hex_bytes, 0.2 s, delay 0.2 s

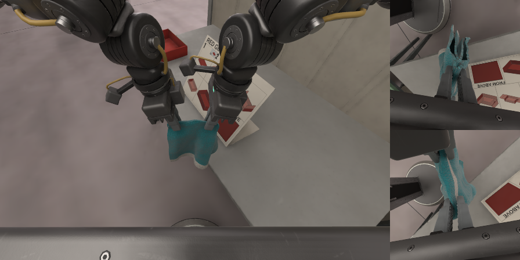R 36 335 257, -23 97 0, -1 -1 100, 10. L -47 334 256, 23 97 0, 0 0 100, 11. Base. Head 0 55. Camera 1440, 0 82 57, 100 0 0

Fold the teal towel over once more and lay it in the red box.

800800800800800800F22800800800800800800F19800800800800800
